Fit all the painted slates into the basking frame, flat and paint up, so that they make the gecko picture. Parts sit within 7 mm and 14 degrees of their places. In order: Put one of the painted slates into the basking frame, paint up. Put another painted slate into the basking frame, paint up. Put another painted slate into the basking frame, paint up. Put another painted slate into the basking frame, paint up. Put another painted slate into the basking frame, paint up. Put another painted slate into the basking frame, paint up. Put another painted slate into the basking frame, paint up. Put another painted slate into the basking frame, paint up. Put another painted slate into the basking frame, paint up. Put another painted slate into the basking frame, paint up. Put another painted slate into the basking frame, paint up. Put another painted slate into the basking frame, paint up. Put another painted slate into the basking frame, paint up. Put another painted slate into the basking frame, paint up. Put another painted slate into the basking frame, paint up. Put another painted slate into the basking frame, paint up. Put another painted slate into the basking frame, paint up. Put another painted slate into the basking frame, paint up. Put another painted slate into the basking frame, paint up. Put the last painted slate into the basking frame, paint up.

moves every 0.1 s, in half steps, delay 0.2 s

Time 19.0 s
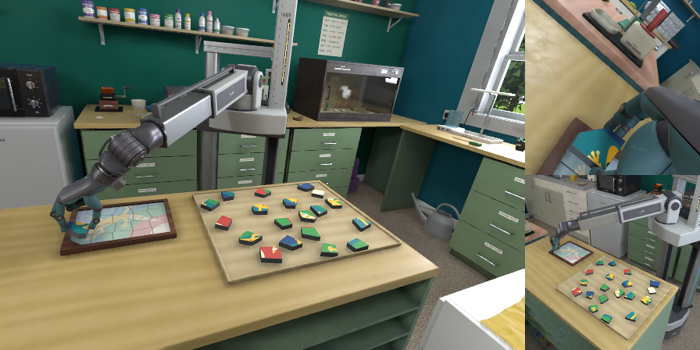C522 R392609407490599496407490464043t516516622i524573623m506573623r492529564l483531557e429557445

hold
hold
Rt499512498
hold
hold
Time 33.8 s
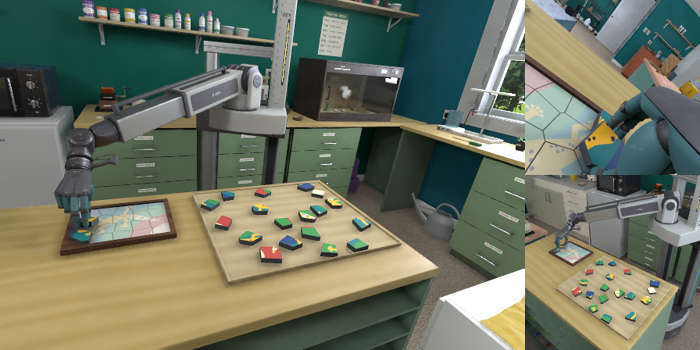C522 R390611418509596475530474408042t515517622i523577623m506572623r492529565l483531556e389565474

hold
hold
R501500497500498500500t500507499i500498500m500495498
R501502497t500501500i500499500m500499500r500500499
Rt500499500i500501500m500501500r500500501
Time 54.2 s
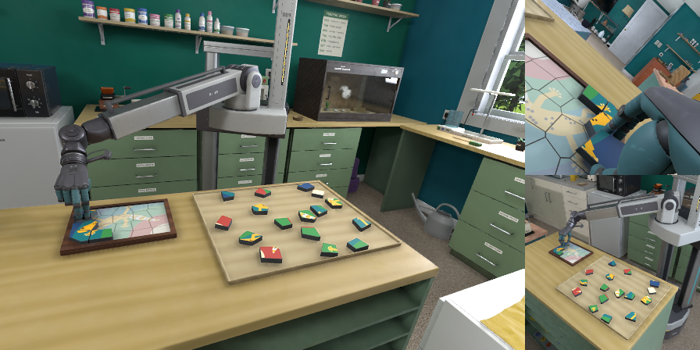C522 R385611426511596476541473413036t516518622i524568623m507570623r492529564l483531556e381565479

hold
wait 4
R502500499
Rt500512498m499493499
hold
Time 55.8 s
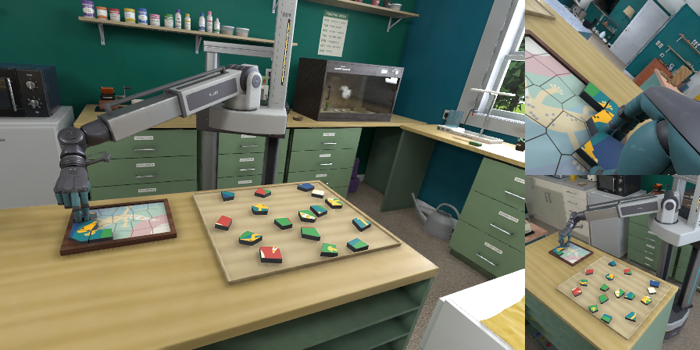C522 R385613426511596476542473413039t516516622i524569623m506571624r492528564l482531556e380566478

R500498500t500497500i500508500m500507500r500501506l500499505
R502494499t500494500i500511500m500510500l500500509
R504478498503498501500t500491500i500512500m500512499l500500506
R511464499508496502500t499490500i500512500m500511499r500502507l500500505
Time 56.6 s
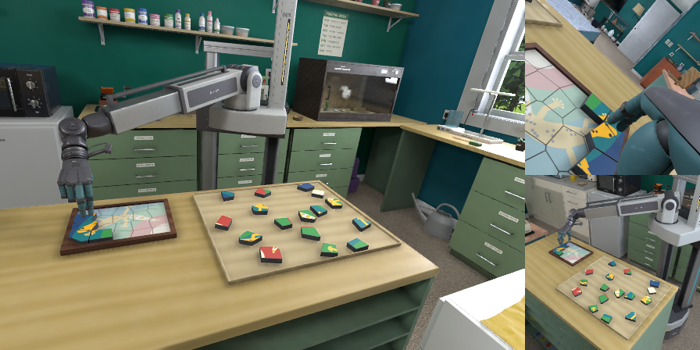C522 R390606426509598482548480414072t515503622i524589623m506590623r492531576l482531567e383559477

R607498522518468513500t500502500
R608500524516468512500
R609500521509470509500
R611500520504470503500
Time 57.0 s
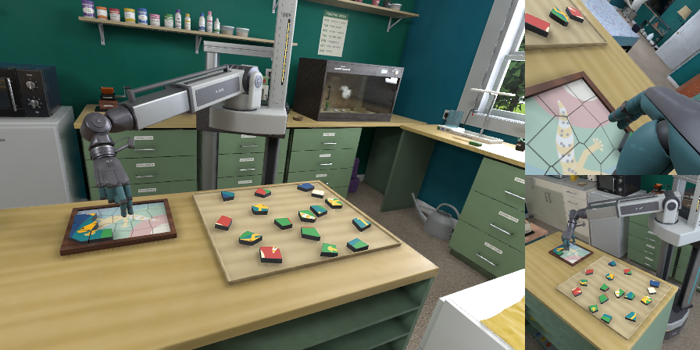C522 R412605431502600497567496425075t515502622i524592622m506592623r491532579l482532570e401553472

R611500520502470499500
R610500523502470499500
R609500526502470499500
R609500530499470498500
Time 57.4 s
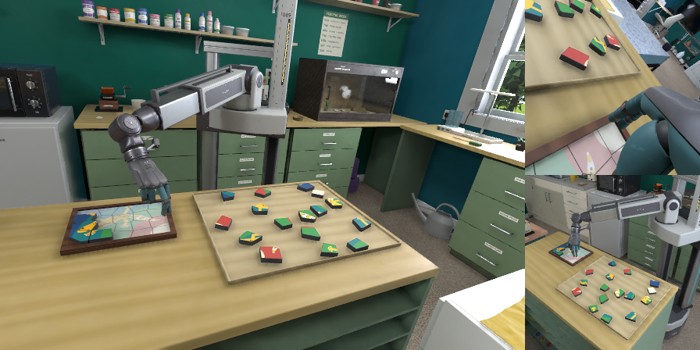C522 R435605435499600500581501441075t515503622i524592622m506592623r491532579l482532570e420551471

R607502534499470498500
R606502536501470497500
R604500537501470497500
R605500539501470497500
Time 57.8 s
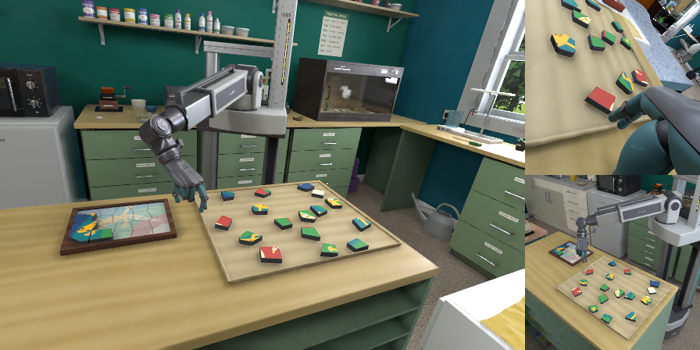C522 R458606442499600500592501460075t515503622i524592622m506592623r491532579l482532570e438551473

R602500543502470499500
R602500547502470499500
R600498551499468498500
R598500552499468498500
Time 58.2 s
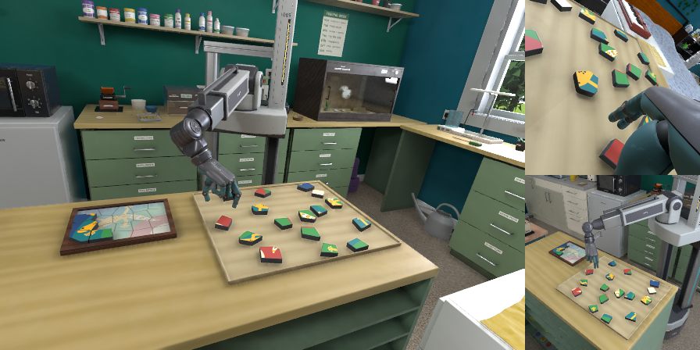C522 R480606451499600500598501481075t515503622i524592622m506592623r491532579l482532570e455551476

R597500555501468497500
R594500556502470499500
R591500560502470499500
R591500565501468497500
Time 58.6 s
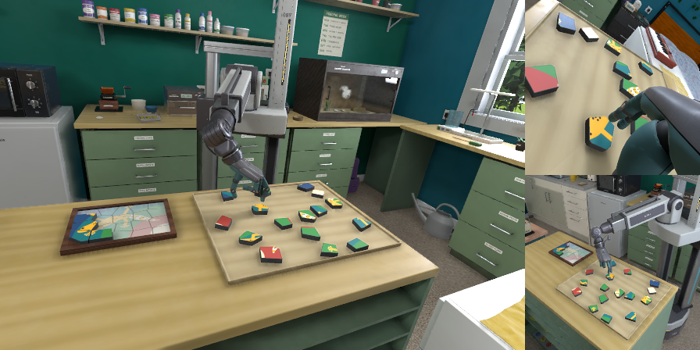C522 R501605462499600500600501504075t515503622i524592622m506592623r491532579l482532570e473550481

R590500565501466497500
R589500568501466497500
R587500569501468497500
R584500573502466499500
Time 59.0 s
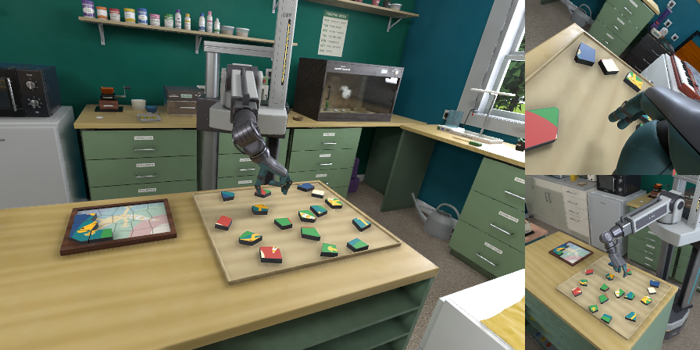C522 R521606475499600499596501527075t515503622i524592622m506592623r491532579l482532570e490550488

R581498575502466499500
R577498577502466499500
R572500575501466497500
R566500572503468496500
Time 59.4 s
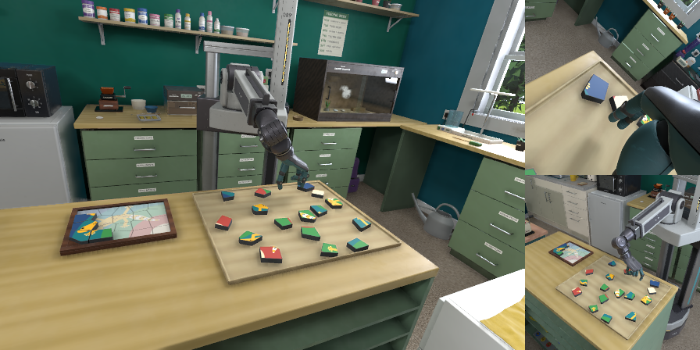C522 R539605491499600499587502550075t515503622i524592622m506592623r491532579l482532570e507550496

R556500566504472498500
R547502559504474500500
R533510548504480503500
R522516536504486503500
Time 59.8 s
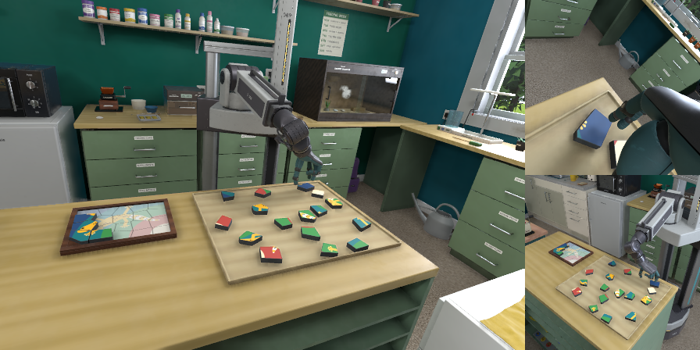C522 R552606506499600500573501568075t515503622i524592622m506592623r491532579l482532570e522550505

R510520522504492500500
R501520511
hold
R499504498500500500500
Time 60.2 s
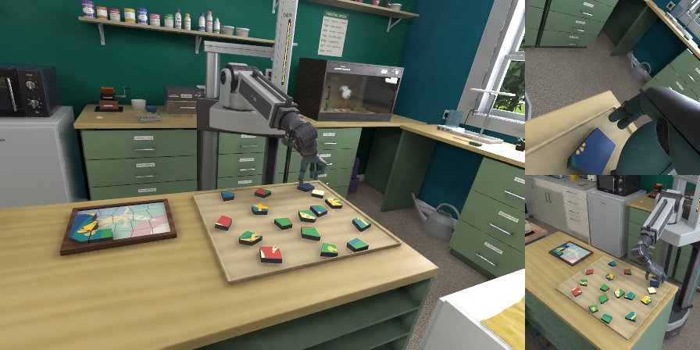C522 R556609513497600502567500574075t515503622i524592622m506592623r491532579l482532570e529552510

hold
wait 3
R496498497
hold
R496500497
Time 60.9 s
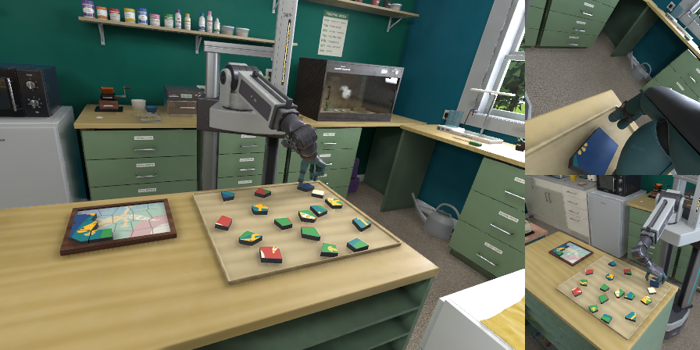C522 R556610513497600502567500574075t515503622i524592622m506592623r491532579l482532570e529554510

hold
hold
hold
R498514501t500503500i500496501m500497500
R500530504500502500500t500507500i500493501m500493500
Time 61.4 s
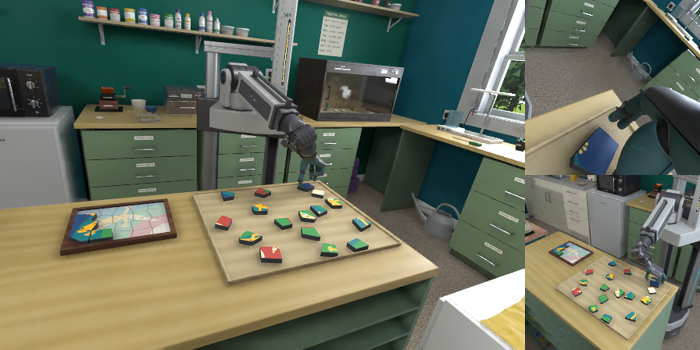C522 R556610513497600502567500574075t515503622i524592622m506592623r491532579l482532570e529554510

R499530503t500510500i500490501m500490500
R498520501t500510500i500490500m500489500
Rt500507500i500498500m500495500
Rt500498500i500504500m501500500
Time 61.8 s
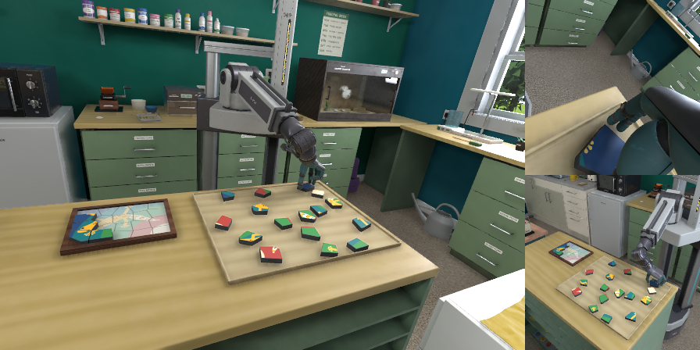C522 R556615514497600502567500574062t515509622i524585623m506586623r491532579l482532570e529557510

Rt501500500i500501500m500499500r500499498l501500499
Rt501505499i499497500m500496499r501499496l501499496
R499500498t501511499i499493500m500492499l502499496
Ri500494500r500499496l502499496
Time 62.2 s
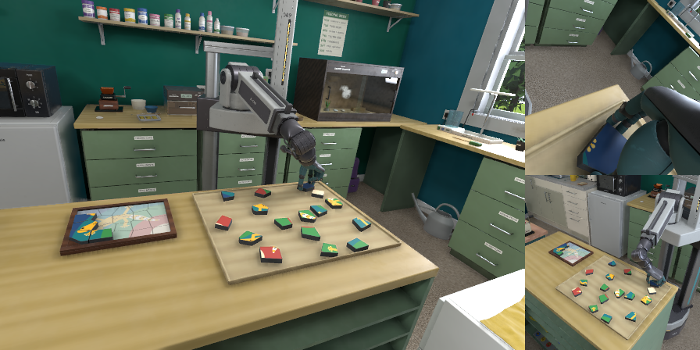C522 R556616514497600502567501574057t515511622i524585623m506582623r491532579l482532570e529558510

Rt500511499i500494500m500492499r500499496l501499496
R498496496i500494500r500499496l501499496
R502478492t500512498r500499496l501499496
R505458484499502498500r500499496l501500496
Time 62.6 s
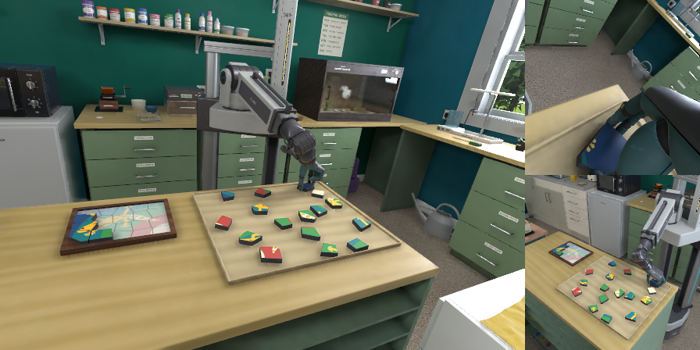C522 R556616514497600502567501574053t515512622i524582623m506579623r492530574l483531565e529558510

R503446467498512496500r500499496
R498446449495524496500r500499496l500500498
R488464440496534497500r500499496l500500498
R480484441499538498500
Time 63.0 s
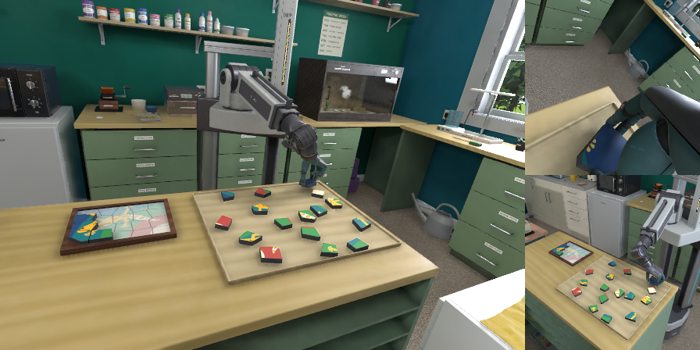C522 R557609511498600501570500572053t515513622i524581623m506579623r492529569l484530559e528552508

R475496441500540500500r500500496l500501499
R471498441500540500500
R468500440500540500500
R465500439498538501500
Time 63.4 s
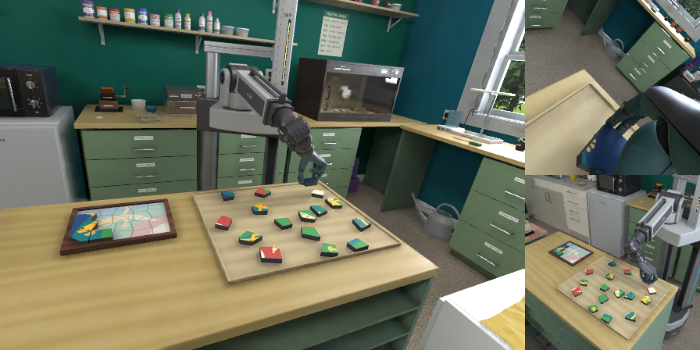C522 R554604499500600500586500551053t515513622i524581623m506579623r492528566l483530557e521549503

R462500438498538501500
R461498439498540501500
R459500440500540500500
R456500439498538501500
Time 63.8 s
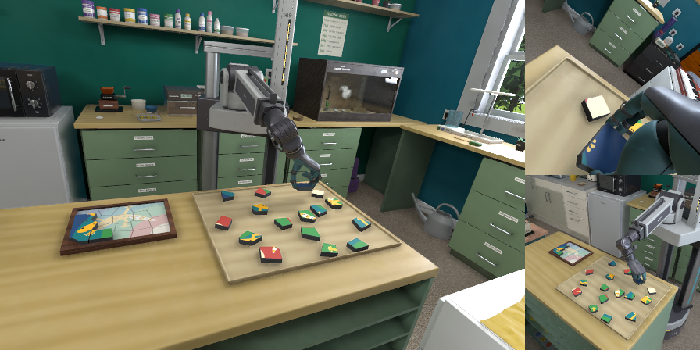C522 R547604486500600500597500525053t515513622i524581623m506579623r492528565l483531556e513549498

R452500440498538501500
R450498441498540501500
R446500442500540500500
R444500442498538501500
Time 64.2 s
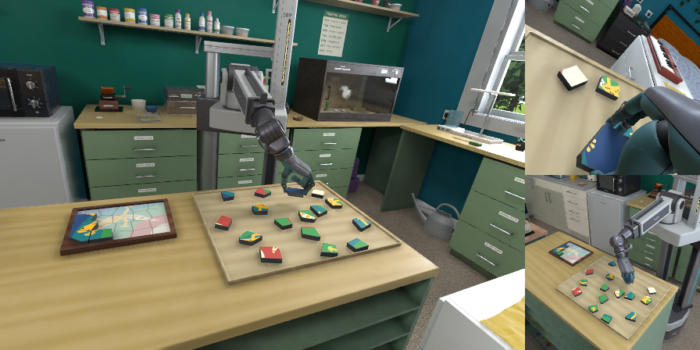C522 R538604474500600500600500497053t515513622i524581623m506579623r492528565l483531556e504549494

R440500444498538501500
R438500444498540501500
R434500445498540501500
R432500446498538501500
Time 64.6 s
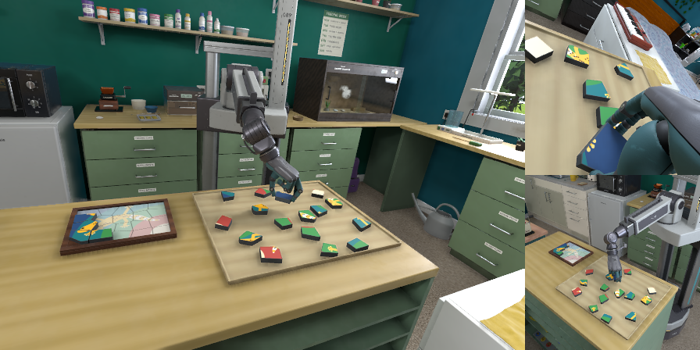C522 R527604462500600501595500469053t515513622i524581623m506579623r492528565l483531556e495549491

R430500449500538500500
R428500450500540500500
R425500454499540503500
R424500455499540503500
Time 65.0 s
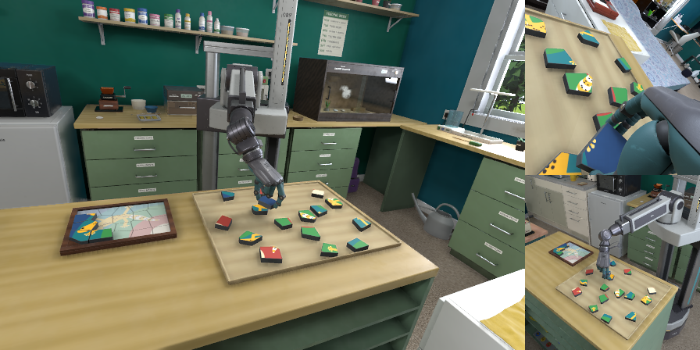C522 R513604451501600501583500444053t515513622i524581623m506579623r492528565l483531556e486549488

R420500457498540501500
R418500458498538501500
R418500462499538503500
R416498466501538502500
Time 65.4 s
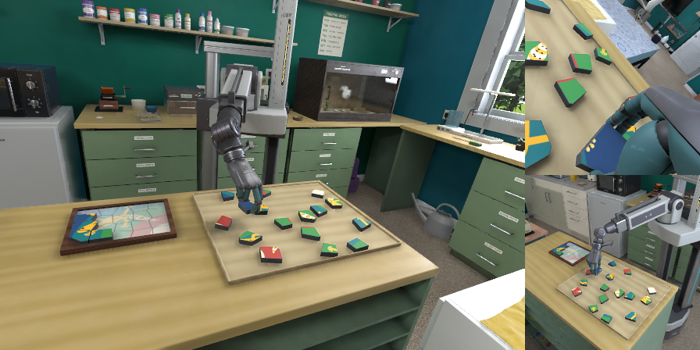C522 R497604442501600500563500422052t515513622i524581623m506579623r492528565l483531556e477549485

R412498468501540502500
R411500470499540503500
R411500473499540503500
R410500476499538503500
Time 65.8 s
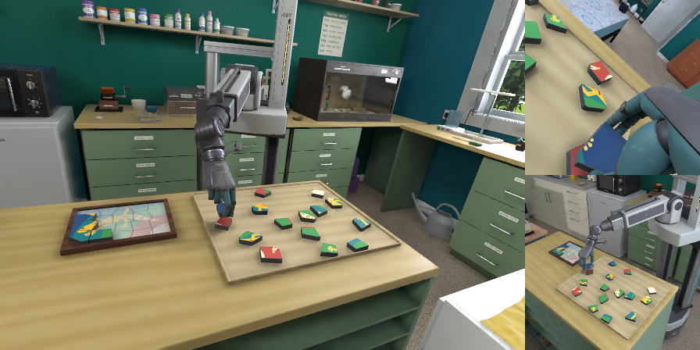C522 R479604435501600501539500408052t515513622i524581623m506579623r492528565l483531556e467549483

R409500478501538502500
R408500481501540502500
R406500485499540503500
R406498489499540503500
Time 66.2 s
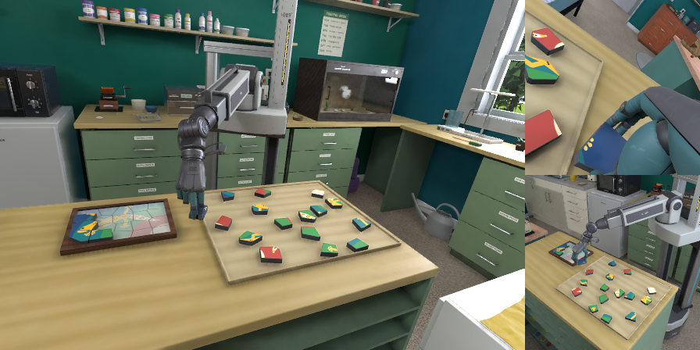C522 R461604430501600501512500401052t515513622i524581623m506579623r492528565l483531556e458549481

R405498492499540503500
R405500496501540502500
R407500500501540502500
R406500503501540502500
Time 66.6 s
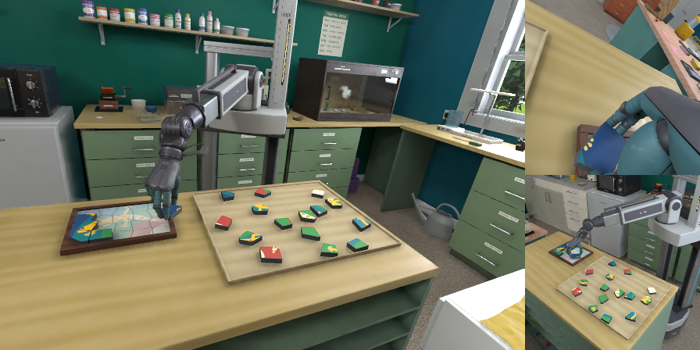C522 R441604428501600500483500401052t515513622i524581623m506579623r492528565l483531556e448549479

R405500505501538502500
R407500509501538502500
R407500513501540502500
R408500515499540503500
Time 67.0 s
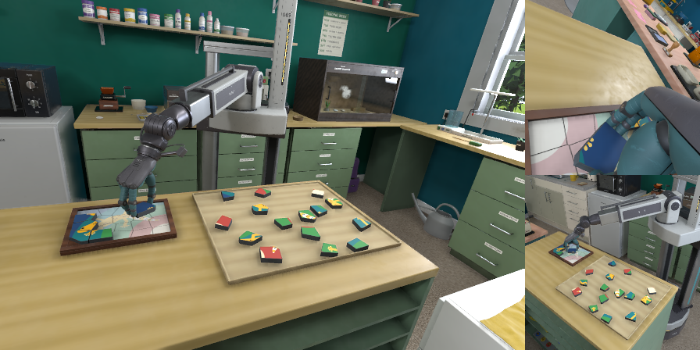C522 R421604428501600500456501410052t515513622i524581623m506579623r492528565l483531556e438549478

R409500517499540503500t502511499r500501498
R410500519499540503500
R416502518497536504500
R423502514494532506500
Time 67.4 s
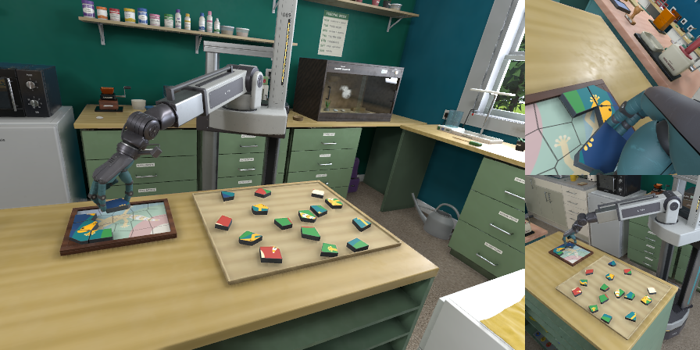C522 R402604432501600499433500426052t515513622i524581623m506579623r492529564l483531556e428550477

R438508511492526506500
R453514509493520508500t500511498
R473520505495512507500
R488520502497506504500
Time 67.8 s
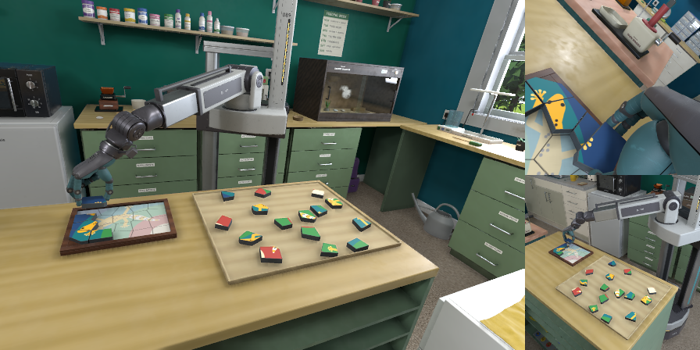C522 R386604435498600495418496444052t516513622i524581623m506579623r492529564l483531556e420551478

hold
R500506500
hold
hold
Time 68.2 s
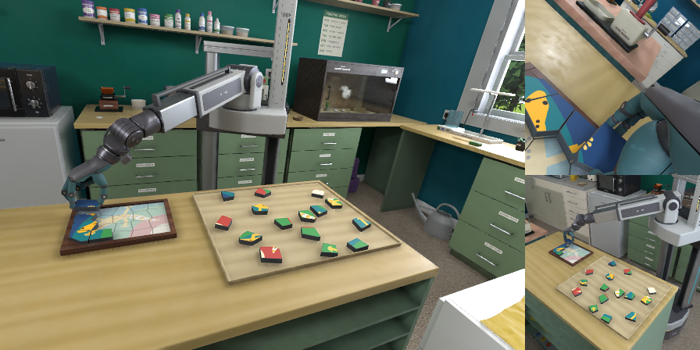C522 R382608436495600493415492449052t516513622i524581623m506579623r492529564l483531556e418556478

R500498500
Rt499511498
hold
R503500501
hold
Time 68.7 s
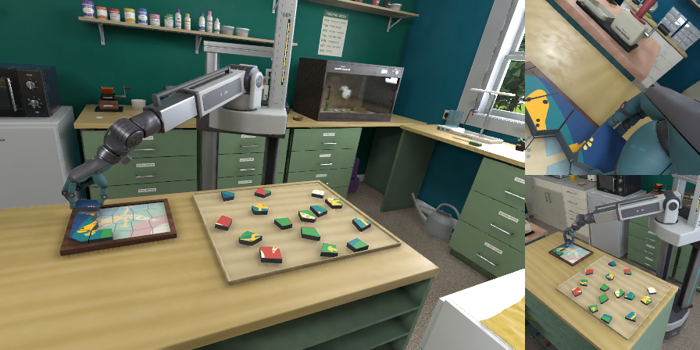C522 R382608436495600493415492449052t516513622i524581623m506579623r492529564l483531556e418556478

hold
hold
R497500499501500497500
R492502502502500495500
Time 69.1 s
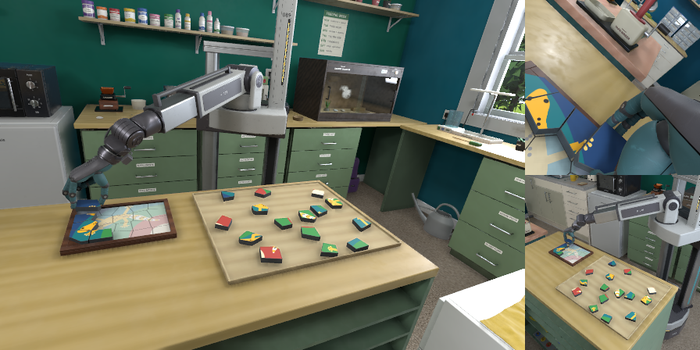C522 R383608436495600493415492449052t515513622i524581623m506579623r492529564l483531556e419556479

R488504504502500490500
R488504504502500490500
R494506501
R497510499501500497500
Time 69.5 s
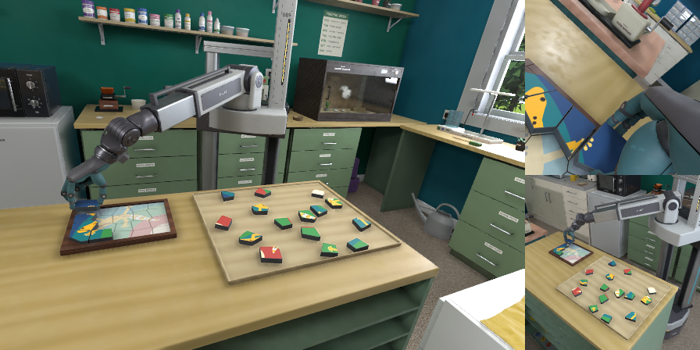C522 R381609437500600494414497449052t515513622i524581623m506579623r492529564l483531556e416555479

R500512500502500499500
R500512500
R502512499
R503508496
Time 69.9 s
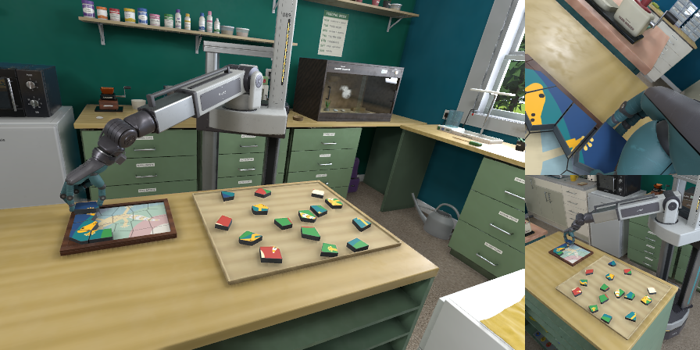C522 R381611437502600495414499448052t515513622i524581623m506579623r492529564l483531556e414556478

R505502497
R504502500497500506500
R504506500492500511500
R502506499492500511500
